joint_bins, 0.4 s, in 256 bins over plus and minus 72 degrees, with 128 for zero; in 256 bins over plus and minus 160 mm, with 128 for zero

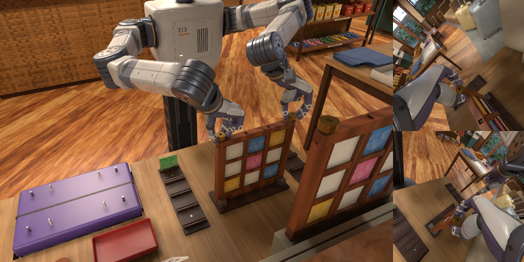R joints 93 22 -78 48 120 -97 -80, 631 -129 279, 0 0 -100, -37 93 0, 26, tips 15 26 124, 24 67 125, 6 67 125, -10 40 66, -21 39 59. L joints 109 7 -109 65 87 -109 130, 631 101 279, 0 0 -100, -18 -98 0, 22, tips 15 -28 125, 24 -66 125, 6 -66 125, -10 -40 66, -21 -39 60. Torso joints 713. Base. Camera 1135 -393 719, -74 29 -60, 38 92 -3

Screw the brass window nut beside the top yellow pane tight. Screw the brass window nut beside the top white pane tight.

128 128 128 127 128 128 127 45 128 130 128 128 127 128 128 124 128 128 128 128 128 128 128 128 128 128 127 128 128 128 47 128 132 127 127 129 128 128 131 128 128 128 128 128 128 128 128 128 128 128
